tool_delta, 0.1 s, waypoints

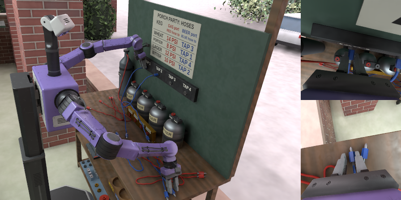R 190 961 912, 19 92 -33, -86 0 -50, 28. L 0 626 1774, 32 93 20, 52 0 -85, 18. Base. Camera 984, 4 45 89, 100 -8 0

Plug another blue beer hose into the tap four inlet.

R500501499500500500472 L496501500500498500482 B500500500
